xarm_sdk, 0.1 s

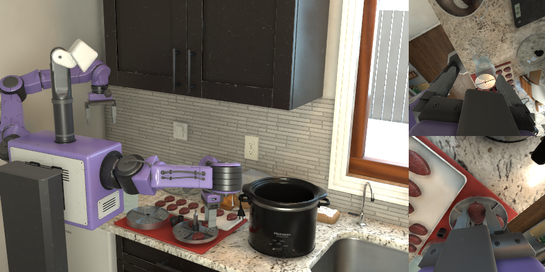R 407 -346 976, 0 0 -100, -74 -67 0, 38. L 480 202 1276, 0 0 -100, 77 -64 0, 94. Base. Camera -1100 -1089 1780, 86 44 -27, 46 -89 1
right.set_servo_cartesian([406.7, -346.4, 975.7, 179.9, -0.1, -48.2])
right.set_gripper_position(344)
left.set_servo_cartesian([480.4, 202.1, 1276.5, -179.9, 0.0, 50.0])
left.set_gripper_position(850)
base.move(0.0, 0.0, 0.0)

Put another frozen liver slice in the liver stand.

right.set_servo_cartesian([408.0, -347.0, 959.6, 180.3, -0.3, -50.0])
right.set_gripper_position(300)
left.set_servo_cartesian([480.5, 202.3, 1276.4, -179.9, 0.0, 50.0])
